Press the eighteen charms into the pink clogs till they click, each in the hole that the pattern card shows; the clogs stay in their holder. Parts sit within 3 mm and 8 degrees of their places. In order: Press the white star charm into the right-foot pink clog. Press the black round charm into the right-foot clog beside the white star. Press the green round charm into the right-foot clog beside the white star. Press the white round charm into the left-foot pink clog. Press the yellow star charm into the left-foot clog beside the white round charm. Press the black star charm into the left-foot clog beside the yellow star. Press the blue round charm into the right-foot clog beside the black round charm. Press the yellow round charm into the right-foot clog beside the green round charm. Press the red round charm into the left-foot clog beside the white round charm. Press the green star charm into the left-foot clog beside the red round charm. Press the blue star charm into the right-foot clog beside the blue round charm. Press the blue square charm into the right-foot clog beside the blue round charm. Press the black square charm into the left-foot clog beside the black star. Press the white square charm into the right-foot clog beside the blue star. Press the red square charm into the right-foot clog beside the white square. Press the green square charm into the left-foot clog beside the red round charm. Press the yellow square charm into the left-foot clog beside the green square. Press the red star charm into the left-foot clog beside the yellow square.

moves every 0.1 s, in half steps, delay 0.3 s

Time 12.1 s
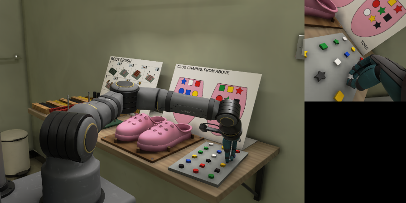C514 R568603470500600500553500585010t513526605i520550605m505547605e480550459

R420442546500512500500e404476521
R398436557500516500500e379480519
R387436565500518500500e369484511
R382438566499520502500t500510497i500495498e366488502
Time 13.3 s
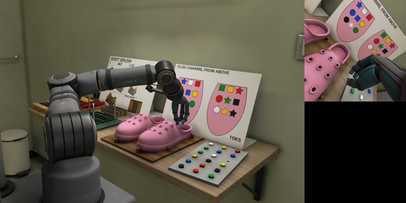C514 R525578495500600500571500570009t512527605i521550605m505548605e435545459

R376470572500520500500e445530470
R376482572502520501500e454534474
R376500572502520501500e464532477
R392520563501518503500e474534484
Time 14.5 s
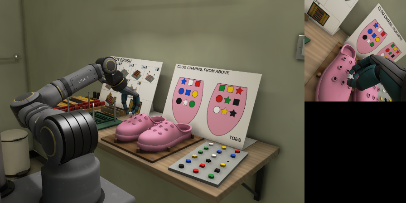C514 R480579521501600500586500550009t512527605i521550605m505548605e412558448

Rt501509498m500495498
hold
hold
R501512496
R500524494
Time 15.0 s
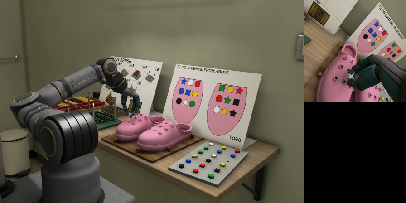C514 R480580521500600500586500550009t512527605i521550605m505548605e412559448

R500530494
R502526494
R503520499
R503516499
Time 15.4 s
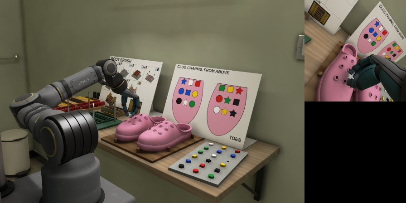C514 R480582521500600500586500551009t512527605i520549605m505547605e412559448

hold
hold
hold
R502504501t502516495i498492498m500492496
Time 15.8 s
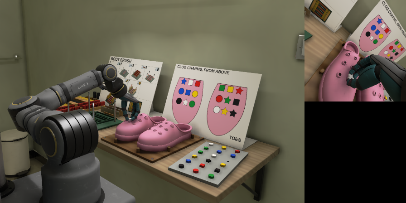C514 R480586521500600500586500550009t512526605i520549605m505547605e411561447

R500508500t503524491i497489496m499489494
R500514500t503526489i497488495m499488493e502516501
R501518498e499518497
R503520499
R504520500
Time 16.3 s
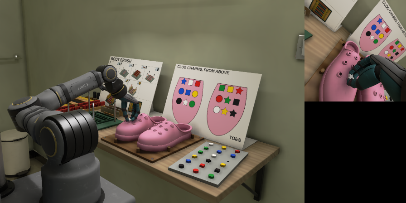C514 R480586521500600500586500550008t512527605i520549605m505547605e411561447

R504520500
hold
Ri499490496m500490496
hold
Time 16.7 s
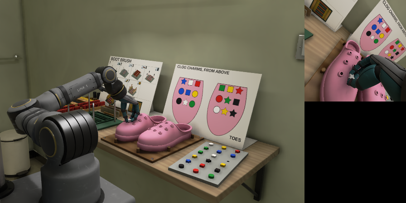C514 R480587520500600501586500551007t512527605i519548604m504546604e411563447

R504516501
hold
R504510501t501514496i499495499m501495498
R504502501t500499500i499500500m501500500
R504492501i500501500m500501500
R502486501t500499500i500502500m499501500
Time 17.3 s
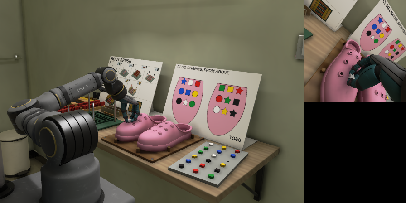C514 R480587520500600501586500550007t512527605i521548604m503545604e411563447

R507474494t500499500i500502500m499502500
R513462484500498500500t500498500i500502500m500502500
R530458460500496500500t500494499i500508500m501509500
R553464430500492500500t501496500i500507501m501509501e493480495
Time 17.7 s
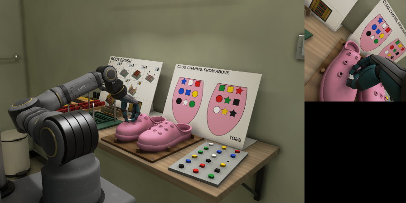C514 R480586521500600500586500550011t512524605i521550605m503547605e411562447

R574474404500488500500m502508501e492478493
R586486388500486500500e497478497
R591498383498484499500e505478504
R591506381498486499500t500501500m501501500e512472509
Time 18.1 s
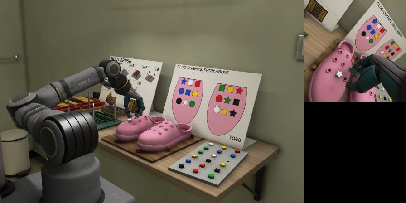C514 R485580513500600500585500553023t512520605i521557605m504555605e411558447

R591514383498486499500e521470517
R591520383500486500500e533468526
R588526384498484499500e547466533
R588534384498484499500e561468541
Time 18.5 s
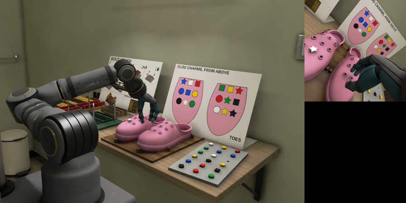C514 R499579494500600500580500560025t513520605i520558606m505557605e411555447

R586544388498486499500e577470545
R584554389500486500500e586474548
R574564404500488500500e590482544
R558570422e581494536
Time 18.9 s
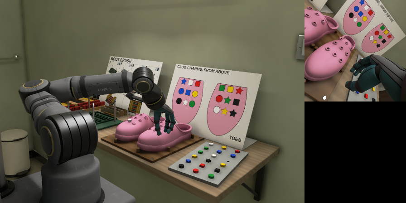C514 R513584475500600500574500567024t513521605i520558606m506558605e417549451

R539570449500494500500e561506526
R522562472
R510550487
R504538495
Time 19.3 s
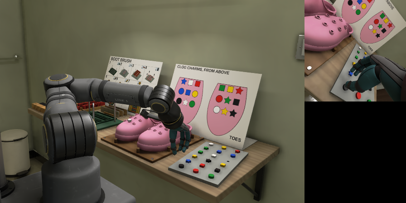C514 R524594460499600500570500571024t513521605i520558606m506558605e432546459

R501524498
R500514500
hold
hold
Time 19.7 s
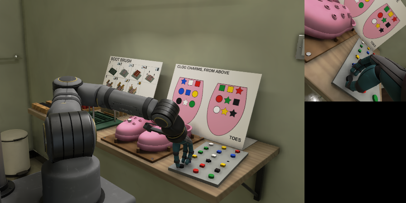C514 R526603457500600500569500572024t513521605i520558606m506558605e437547461

hold
Rt500506500i500494500m500495500
R503502499
Ri499493500m500495500
Rt500507500i499493500m500495500
Rt500507500i500494500m500495500
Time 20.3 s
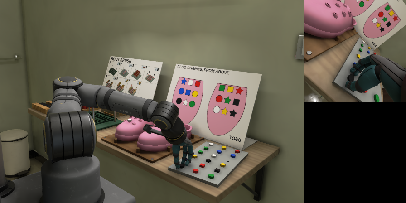C514 R526603457500600500569500572023t513521605i521557606m506557605e437548461

Rt500505500m500495500
Rt500505499m500499500
Rt500509497i499495498m500498498
Rt501513496i498494498m499496498
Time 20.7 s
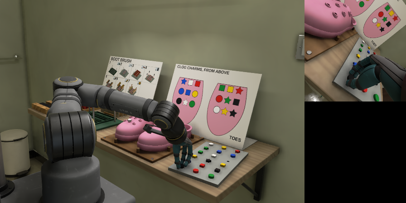C514 R526603457499600500569500572013t513525606i520550606m506551606e437548461

R502504501
Rt501513496
Ri499494498
Rm500496498
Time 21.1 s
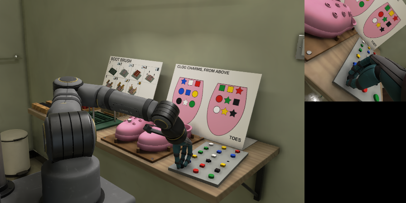C514 R526603457499600500569500572011t513525605i521548606m506550605e437548461

hold
R502498501
R502486501
R498470506
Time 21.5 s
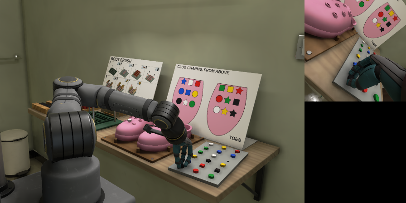C514 R526603457500600500569500572010t513526605i520548606m505550605e437548461

R493450512
R478438528
R461428551e435494475
R443426575e419506466
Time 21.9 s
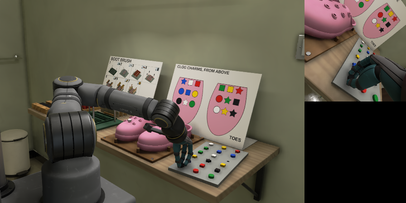C514 R526602457500600500569500572010t513526605i521548606m505550605e437547461

R430432591
R425442600
R421454604
R420460606500500500500i498493497m500495498e440522462
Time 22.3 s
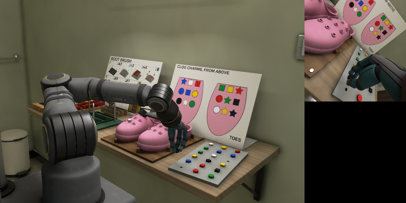C514 R521591464500600500569500572010t513526605i521548606m505550605e428545457

R418466607e451524466
R418470607e461524472
R418476607e472520478
R418478607e481514484
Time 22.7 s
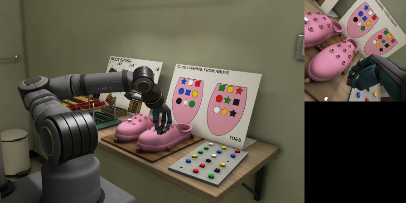C514 R508582481500600500569500572010t513526605i521548606m505550605e416547450

R417482609e488516491
R417486609e493514495
R417492609e501514503
R425500600e506512507
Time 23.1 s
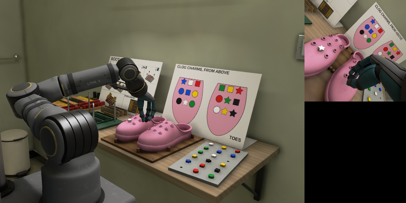C514 R495578499500600499569501572010t513526605i520548606m505550605e411551446

R438508583
R456516558502498501500
R477524532
R491524512
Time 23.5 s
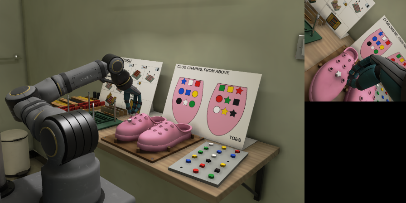C514 R481576518500600499569500572010t513526605i520548606m505550605e411553446

hold
hold
hold
hold
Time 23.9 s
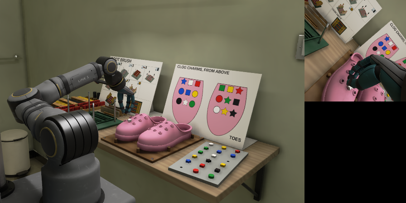C514 R475579525500600500569500572010t513526605i520548606m505550605e411555447

R502514501
R501526503
R499532502t502512497
R502528501
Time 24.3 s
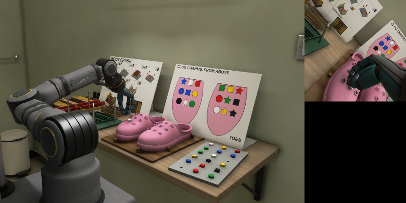C514 R475580525500600500569500573010t513526605i520548606m505550605e411555447

R503520499e498516499
R503514499
R503508499
hold
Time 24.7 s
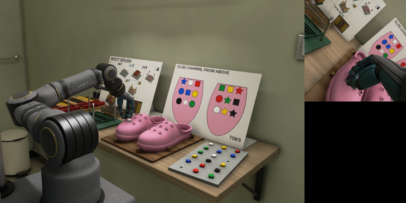C514 R475585526500600500569500573010t513526605i520548606m505550605e410557446

hold
Rt501506499i499496499m500498499
Rt499500500i500499500m500500501
Rt500499500i500501500m500501500
Rt500499500i500502500m500502500
Rt500498500i500502500m500503500
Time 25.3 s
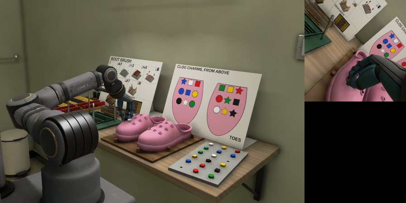C514 R475586525500600500569500573010t513526605i520548606m505550605e410559446

Rt500497500i500503500m500503500
Rt500497499i500505499m500504499
Rt500499499m500502499
Rt500501499m500502500
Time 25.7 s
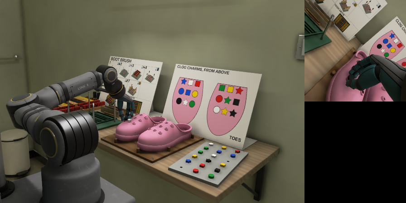C514 R475586525500600500569500573014t513524606i521550606m505552605e410559446

Ri499501500
R503494499
R503482499
R507478503506500496500
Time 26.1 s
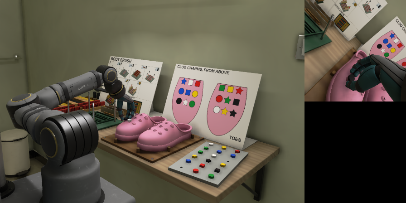C514 R475587525500600500569500573020t513522605i521555605m505555605e410559446

R519480512514500486500
R524492516517500483500
R518504514514500486500
R510512506
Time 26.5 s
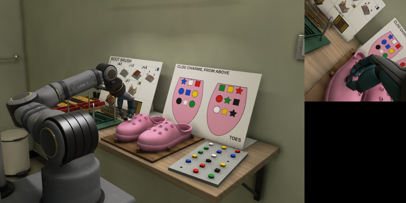C514 R475584526501600501569498573020t513523604i520555605m505555605e410558446

R504516501
R503520499t500501500
R502522501
R504524501
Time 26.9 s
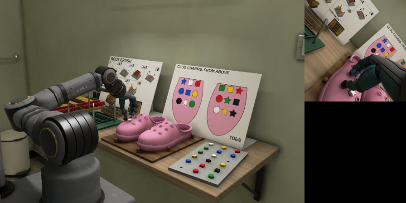C514 R478584528508599509568488572020t513523604i520555605m505555605e410560446

hold
hold
R506510502t500497501i500503500m500503500e502514501
R506498502t500496501
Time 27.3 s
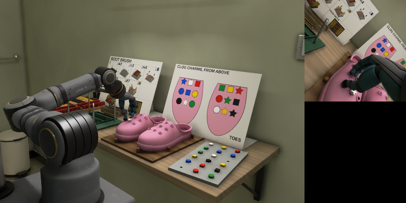C514 R478584528508599509568488572018t512524604i520555605m505555605e409561445

R506490502t500495501
R504482500
R511472487
R523468473t501500500
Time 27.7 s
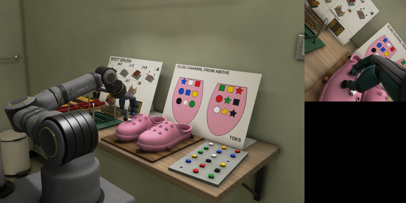C514 R478584528508599508568489572023t513522604i520557605m505558605e410561446

R547472445499500502500t500501500
R565480420e500482500
R581490403497500503500
R588496395497500503500
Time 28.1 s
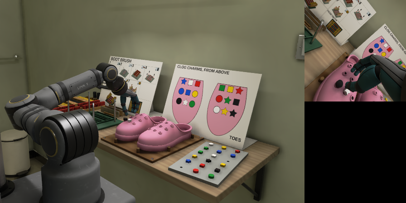C514 R480580526508599509568488572026t513520605i520558605m505558605e410559446

R591500394495500502500e513474511
R591504392495502502500e523472518
R591506392495502502500e531476525
R591508392496502505500e540472530
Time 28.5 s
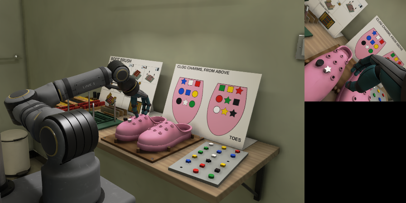C514 R493578510507600507568490572025t513520605i520558605m505558605e410556446

R591510392497500503500e548474536
R589514391497500503500e560472538
R589516391497500503500e570470540
R589518391497500503500e583468541
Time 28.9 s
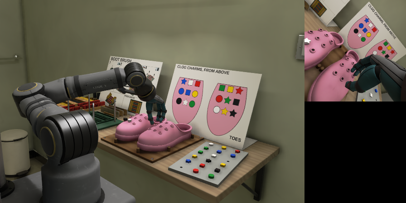C514 R507579492505600505569493572025t513520605i520558605m505558605e414551449

R591522392497500503500e596472541
R591524394495500502500
R589530393
R588534395497500503500
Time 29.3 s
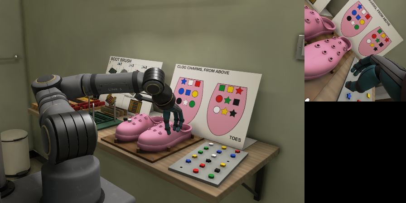C514 R521582474503600504569495572025t513520605i520558605m505558605e425546455

R585542396497500503500e628490518
R581550403497502503500
R568558419
R552562437497502501500
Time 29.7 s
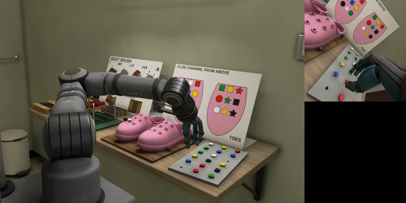C514 R535587457501600502569498573025t513520605i520558605m505558605e443541461

R532558461
R517552479
R505540491
R501530498
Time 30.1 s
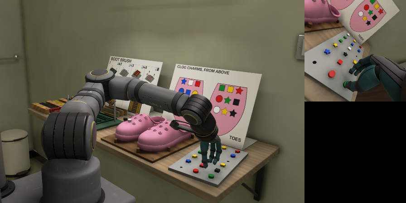C514 R546596443500600500569500572025t513520605i520558605m505558605e462542462

R500518500
hold
hold
hold
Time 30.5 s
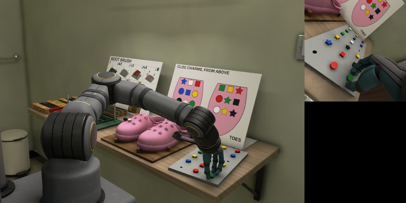C514 R547603442500600500569500572025t513520605i520558605m505558605e466544462

Rt500506500i500496500m500495500
R502502501
Ri500496500m500495500
Rt500507499i500496500m500495500
Rt500507499i500496500m500495500
